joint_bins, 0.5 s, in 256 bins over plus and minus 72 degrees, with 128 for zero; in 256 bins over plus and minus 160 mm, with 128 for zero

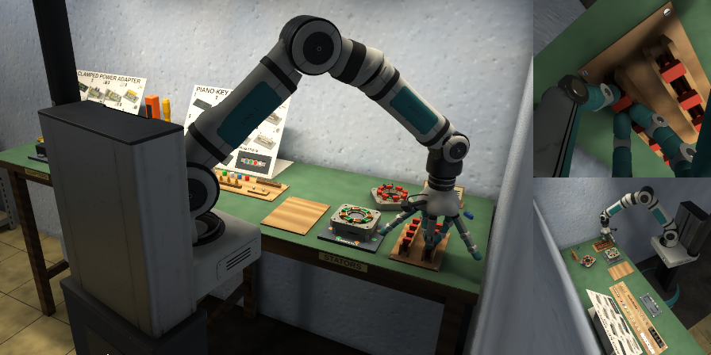R joints 37 37 92 0 51 -48, 525 -353 56, 0 0 -100, 98 18 0, 16, tips 0 -17 145, 110 -36 131, 9 13 145, -9 12 145, -108 -35 134. Torso joints 630. Base. Camera -477 -632 644, 72 57 -40, 62 -78 0

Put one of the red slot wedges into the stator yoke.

128 128 128 128 127 128 26 128 130 129 129 128 128 127 127 129 129 127 129 127 127 126 128 128 128 128
